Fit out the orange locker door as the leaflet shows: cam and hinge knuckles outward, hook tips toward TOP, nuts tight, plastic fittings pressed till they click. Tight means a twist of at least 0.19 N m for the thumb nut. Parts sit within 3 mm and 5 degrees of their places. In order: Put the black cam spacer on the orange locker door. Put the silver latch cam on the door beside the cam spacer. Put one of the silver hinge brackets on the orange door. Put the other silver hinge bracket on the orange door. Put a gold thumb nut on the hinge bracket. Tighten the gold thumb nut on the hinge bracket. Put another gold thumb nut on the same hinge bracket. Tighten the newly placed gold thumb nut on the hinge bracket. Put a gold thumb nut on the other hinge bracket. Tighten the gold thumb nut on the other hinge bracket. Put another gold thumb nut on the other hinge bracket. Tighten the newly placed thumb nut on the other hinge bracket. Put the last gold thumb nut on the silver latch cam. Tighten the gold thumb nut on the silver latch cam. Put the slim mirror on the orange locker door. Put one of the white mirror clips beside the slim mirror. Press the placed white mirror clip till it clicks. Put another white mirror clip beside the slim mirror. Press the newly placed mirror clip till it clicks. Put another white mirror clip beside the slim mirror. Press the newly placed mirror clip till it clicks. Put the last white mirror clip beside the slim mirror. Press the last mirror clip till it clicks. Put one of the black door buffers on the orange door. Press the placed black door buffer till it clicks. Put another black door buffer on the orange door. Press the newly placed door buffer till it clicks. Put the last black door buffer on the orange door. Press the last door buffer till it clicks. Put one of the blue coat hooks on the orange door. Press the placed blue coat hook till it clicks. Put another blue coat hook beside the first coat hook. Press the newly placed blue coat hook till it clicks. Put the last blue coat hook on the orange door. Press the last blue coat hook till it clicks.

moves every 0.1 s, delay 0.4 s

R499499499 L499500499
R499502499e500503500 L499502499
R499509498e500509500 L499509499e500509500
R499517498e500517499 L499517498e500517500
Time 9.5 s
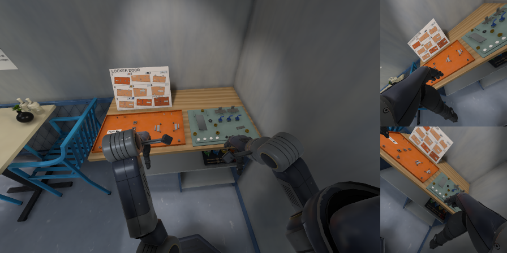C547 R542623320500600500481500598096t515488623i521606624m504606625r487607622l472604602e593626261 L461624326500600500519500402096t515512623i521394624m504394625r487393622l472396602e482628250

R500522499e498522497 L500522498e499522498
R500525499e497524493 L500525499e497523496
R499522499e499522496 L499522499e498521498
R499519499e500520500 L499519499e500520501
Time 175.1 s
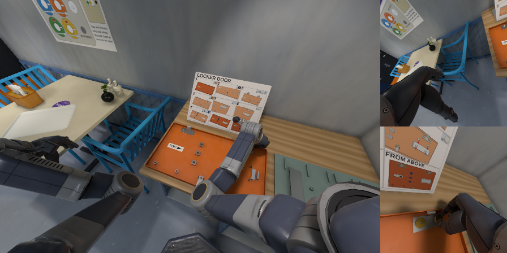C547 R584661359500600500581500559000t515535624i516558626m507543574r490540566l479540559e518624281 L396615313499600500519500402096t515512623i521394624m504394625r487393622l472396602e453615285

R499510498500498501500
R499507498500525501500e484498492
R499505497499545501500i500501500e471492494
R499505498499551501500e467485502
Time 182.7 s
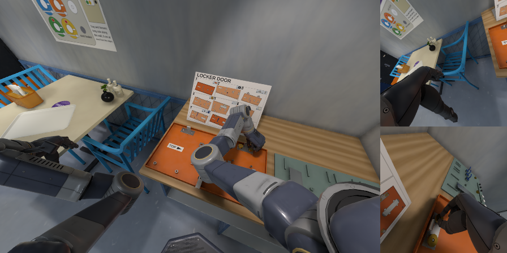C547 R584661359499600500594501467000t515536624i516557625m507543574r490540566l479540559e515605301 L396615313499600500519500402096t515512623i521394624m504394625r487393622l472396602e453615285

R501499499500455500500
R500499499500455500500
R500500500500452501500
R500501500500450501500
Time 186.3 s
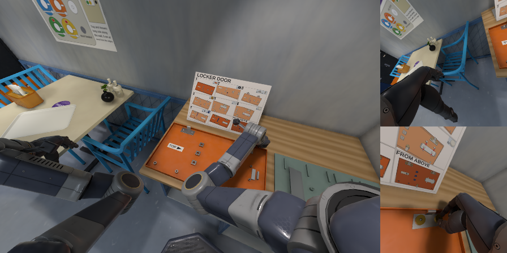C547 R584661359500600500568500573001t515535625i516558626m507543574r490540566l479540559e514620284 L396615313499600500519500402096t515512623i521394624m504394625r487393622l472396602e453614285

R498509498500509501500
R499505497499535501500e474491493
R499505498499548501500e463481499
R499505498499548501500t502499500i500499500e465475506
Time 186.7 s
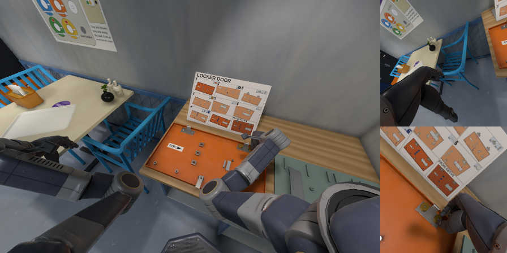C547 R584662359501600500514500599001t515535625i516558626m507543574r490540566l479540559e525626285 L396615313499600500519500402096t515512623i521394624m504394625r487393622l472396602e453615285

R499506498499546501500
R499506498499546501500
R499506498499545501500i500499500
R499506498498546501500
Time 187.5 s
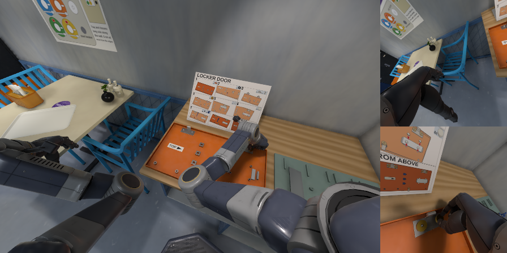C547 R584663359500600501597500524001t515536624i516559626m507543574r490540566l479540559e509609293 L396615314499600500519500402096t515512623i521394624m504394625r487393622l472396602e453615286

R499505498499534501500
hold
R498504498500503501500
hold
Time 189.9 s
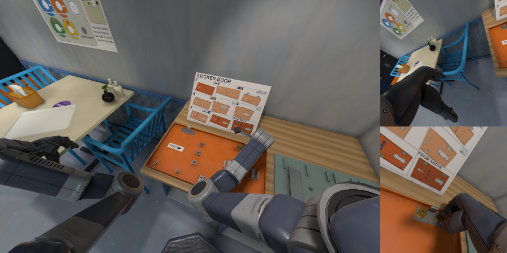C547 R585663360501600503562497578000t514536624i516559625m507543574r490540566l479540559e514620284 L396615314500600500519500402096t515512623i521394624m504394625r487393622l472396602e454615287

R498519496497549503500
R498519496498553503500t503499501
R498520496498556503500t504499501i499501500
R497519496498552503500t506499501e541479539
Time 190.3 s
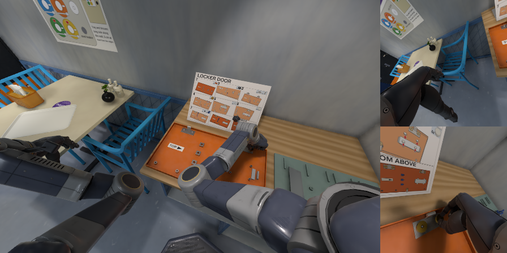C547 R585663360502600503596498528000t514536624i516558626m507543574r490540566l479540559e508610291 L396615314500600500519500402096t515512623i521394624m504394625r487393622l472396602e454615286

R496518495498532503500i498502500
R496518496t511499501i498503501
R496518496499503502500t512499500i498504501
Rt513499500i497505501
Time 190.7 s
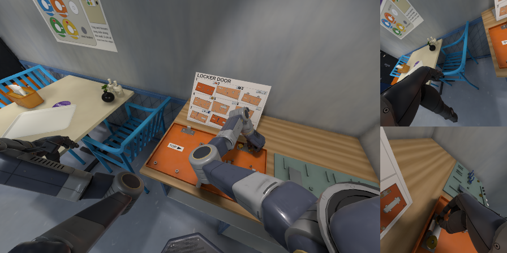C547 R585663360502600502589499454000t510536624i517557625m507543574r490540566l479540559e518602306 L396615314500600500519500402096t515512623i521394624m504394625r487393622l472396602e454615286

Rt514500500
R496515498t514500501i497506502
R497504500t515501501i497507503
R498495501499497502500t515501501
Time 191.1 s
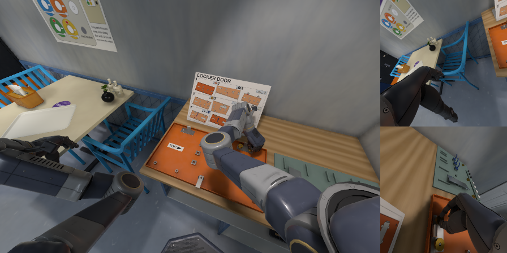C547 R585663360502600501573499431000t509535624i517555625m507543574r490540566l479540559e524598312 L396615314500600500519500402096t515512623i521394624m504394625r487393622l472396602e454615286

R500494500499483501500t508500500i497506501
R500495499500468500500t505498500e474511478
R499497498500462500500t499497501i500498499e472513473
R499498498500461500500t497496501i501496499
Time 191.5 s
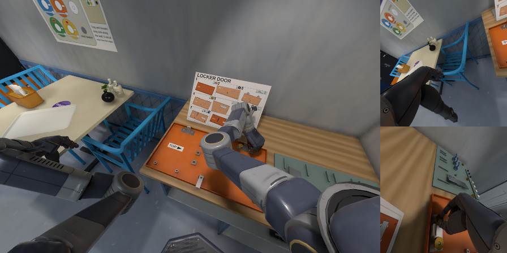C547 R584662359501600500573500432000t521536624i516558626m507543574r490540566l479540559e523598311 L396615314500600500519500402096t515512623i521394624m504394625r487393622l472396602e453615286

R499499500500461500500t493495501
R501502500500464499500t491499500e486510478
R501510498500479499500t492501500i500499500
R500516496500494500500
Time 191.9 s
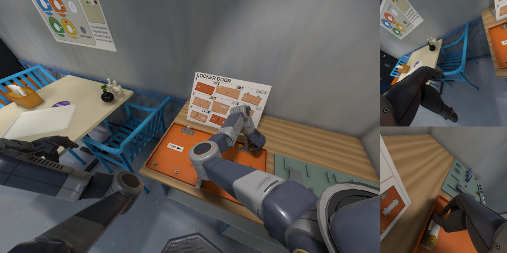C547 R584661358500600500594500466000t527538624i515562627m507543574r490540566l479540559e514602303 L396615313499600500519500402096t515512623i521394624m504394625r487393622l472396602e453615285

R499516496
R499518496499504501500
R499519497498519502500t498501499
R499519496498533503500t498501499
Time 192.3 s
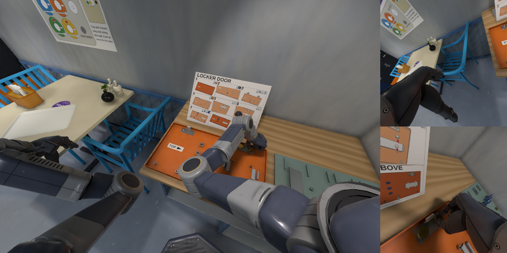C547 R584663359501600500599499514001t517534625i516558625m507543574r490540566l479540559e508608293 L396615313499600500519500402096t515512623i521394624m504394625r487393622l472396602e453615285

R499519496498540503500
R498519495498541503500t501502500e525486530
R497519495498541503500t503502500e530484531
R497518494498538503500t505502501i498503501
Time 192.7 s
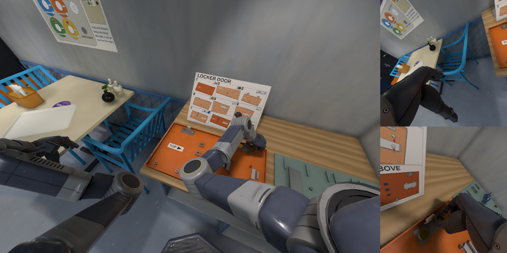C547 R585663360502600502600498496001t514534624i516557625m507543574r490540566l479540559e512606298 L396615314500600500519500402096t515512623i521394624m504394625r487393622l472396602e454615286

R497517494498523503500t508501501
hold
Rt511502501i497505501
R496518496499502502500t512502501i497506501
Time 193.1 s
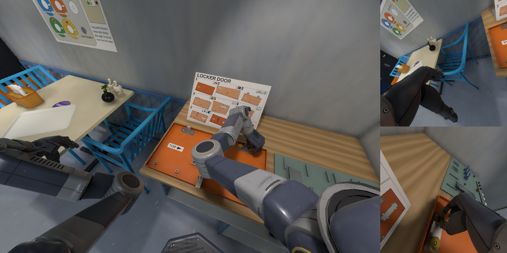C547 R585663360503600502585499447000t509536623i517557625m507543574r490540566l479540559e519600308 L396615314500600500519500402096t515512623i521394624m504394625r487393622l472396602e454615286

Rt514502501
Rt515502501i497506502
R497513497t516496500i496512501
R498495498t516486500i495521501
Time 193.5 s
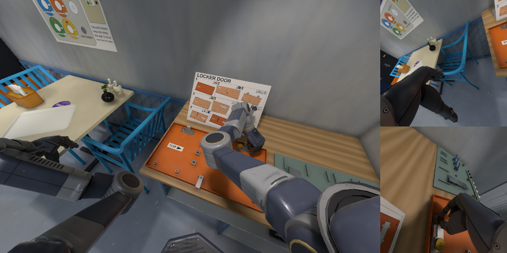C547 R585663360502600501573499432000t508535624i517555625m507543574r490540566l479540559e524598312 L396615314500600500519500402096t515512623i521394624m504394625r487393622l472396602e453615286

R501477498t514483499i495523500
R509469490500500500500t504485500i499510500e489489500
R513473477500498500500t499491501i501497500
R521480461500495500500t492500501i502493500
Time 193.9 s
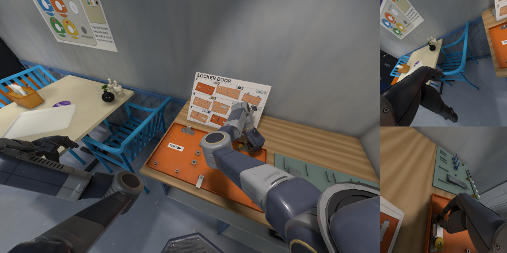C547 R584663359501600501573500431000t517536624i516560625m507543574r490540566l479540559e523597312 L396615314500600500519500402096t515512623i521394624m504394625r487393622l472396602e454615286

R528486451500491500500t491503500e483511483
R532492445500484500500e482515478
R534497441499478500500i500499500e485520475
R535499438499475499500t499501500e491521477
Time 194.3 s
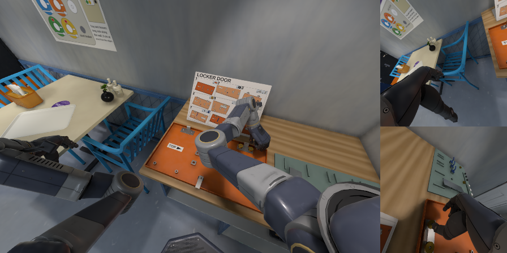C547 R587653354500600500574500432025t524519624i514576626m507543574r490540566l479540559e518595309 L396615313499600500519500402096t515512623i521394624m504394625r487393622l472396602e453614285

R535499438500473499500
R534499440500473500500
R533500442499475500500
R531502447500478499500
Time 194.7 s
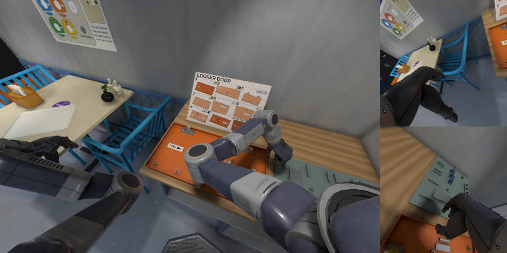C547 R600649331499600500587501451020t515522624i515571625m507543574r490540566l479540559e511602300 L396615313499600500519500402096t515512623i521394624m504394625r487393622l472396602e453615285

R529506452500481499500
R525512457500486499500
R521517463500491500500
R518518469500495500500
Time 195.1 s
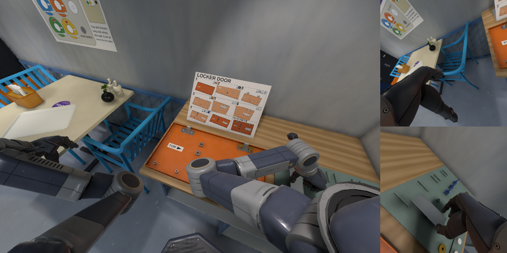C547 R617649301499600500600501493020t515523624i515571625m507543574r490540566l479540559e517615294 L396615313499600500519500402096t515512623i521394624m504394625r487393622l472396602e453615286

R514518475
R509518484501499500500
R504517492
R502512497
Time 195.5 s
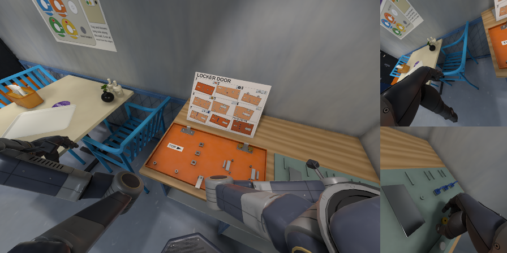C547 R626654285500600500599500511020t515523624i515571625m507543574r490540566l479540559e527625288 L396615313499600500519500402096t515512623i521394624m504394625r487393622l472396602e453615286

R500508499
hold
hold
hold
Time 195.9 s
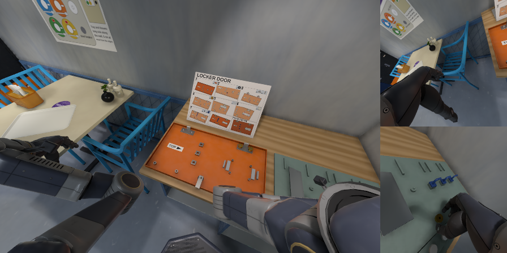C547 R631662278500600500599500513020t515523624i515571625m507543574r490540566l479540559e532629283 L396615314499600500519500402096t515512623i521394624m504394625r487393622l472396602e453615286

R499501501
R499501502500499500500
R499501501
hold
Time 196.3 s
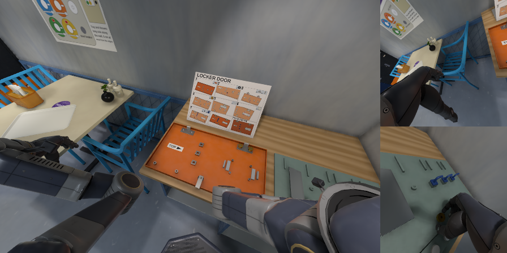C547 R631664277500600500599500513020t515523624i515571625m507543574r490540566l479540559e531629283 L396615314499600500519500402096t515512623i521394624m504394625r487393622l472396602e453615285

hold
hold
Rt500504500i500495500
hold
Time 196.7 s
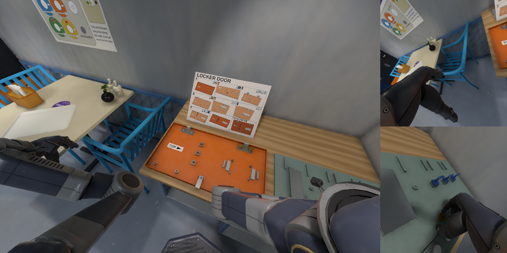C547 R631665278500600500599500514020t515523624i515571625m507543574r490540566l479540559e531629283 L396615314499600500519500402096t515512623i521394624m504394625r487393622l472396602e453615285

Rt500504500i500495500
Rt500504500i500495500
Rt500504500i500495500
Rt500504500
Rt500503499i500496499
Rt501508498i502491497m500500498r500501498l500500498
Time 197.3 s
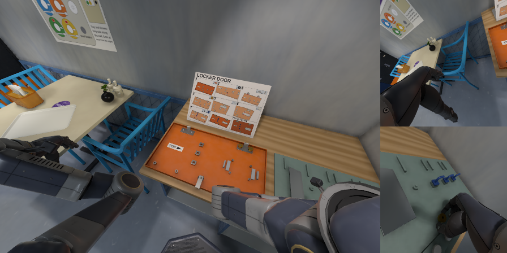C547 R631665278500600500599500514014t515527624i515567626m507543574r490540566l479540559e531628283 L396615314499600500519500402096t515512623i521394624m504394625r487393622l472396602e453615285

Rt501513496i502486495m500500497r500500497
Rt501514496m500500497r500500497l501500497
Rt502515496i502487496m500500497r500500497
Rm500500497r500500497l501501498
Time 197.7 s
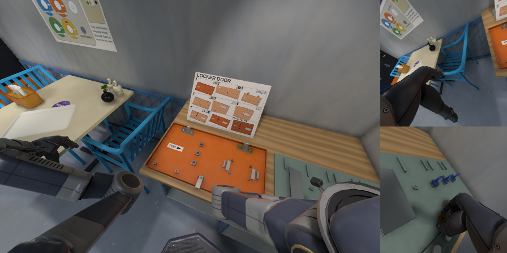C547 R631665278500600500599500514010t515528625i515564626m507543574r490540566l479540559e531628283 L396615314499600500519500402096t515512623i521394624m504394625r487393622l472396602e453615286

Rm500500497r500500497l500500498
hold
Rm500500497r500501497l500500498
hold
